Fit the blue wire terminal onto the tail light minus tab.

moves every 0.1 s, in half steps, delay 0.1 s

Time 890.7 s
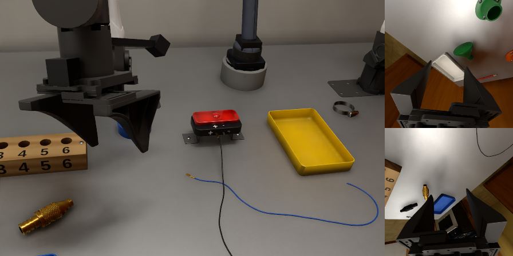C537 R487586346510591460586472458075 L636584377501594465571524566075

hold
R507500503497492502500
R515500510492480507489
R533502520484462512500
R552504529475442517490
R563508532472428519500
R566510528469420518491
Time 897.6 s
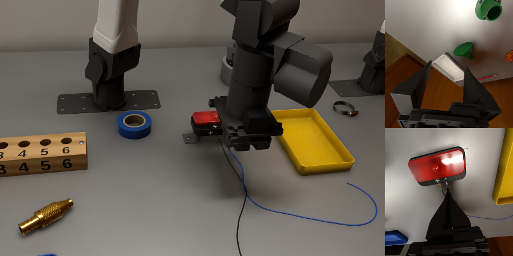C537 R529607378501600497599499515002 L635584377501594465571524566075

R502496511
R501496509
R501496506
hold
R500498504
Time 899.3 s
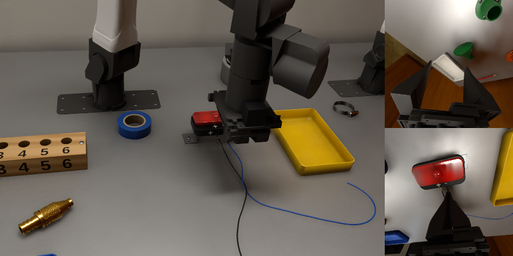C537 R528606381502600497599498516002 L635584377501594465571524566075

hold
R484494528522500506500
R472490551537498511500
R460480577551498516500
R450470607562498519500
R436456631568500525500
R425444652576502529500
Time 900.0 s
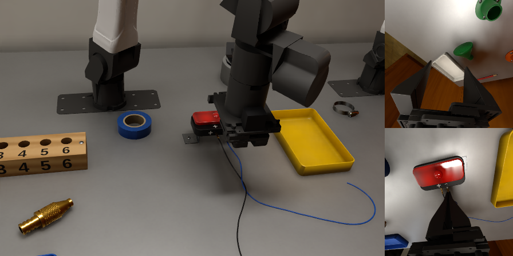C537 R528606382501600504599498516002 L635584377501594465571524566075

R419440660577502531500
R416440664576504534500
R413442663574504535500
R416442660572504534500
R420446650571506532500
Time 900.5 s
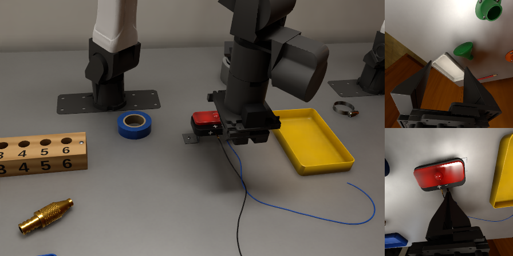C537 R527606384501600503598499518002 L635584377501594465571524566075

R427452635564506529500
R438462611557506525500
R451472585546504519500
R465482558534502515500
R481492530521502508500
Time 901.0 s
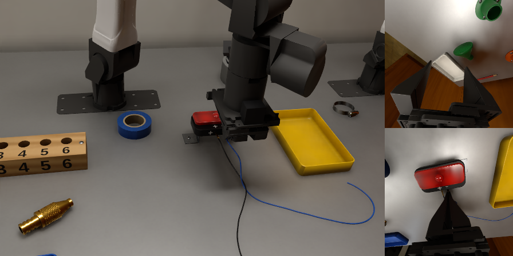C537 R527606383502600500598498518002 L635584377501594465571524566075

R497496507509502504500
R508500486497502499500
R513502478492500495500
R514502477490500494500
R507500489495500496500
R501498502502498499500
R499498503
R500498504
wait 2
R499498503502498499510
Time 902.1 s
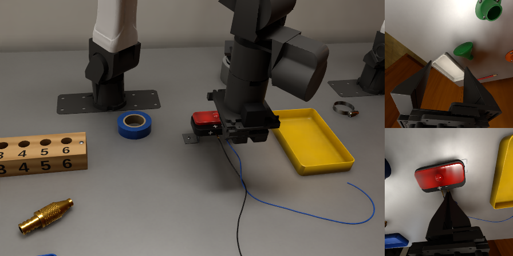C537 R528606382502600501599498516002 L635584377501594465571524566075

R499498503502498499508
hold
hold
R501492502
R501484502
R501470502
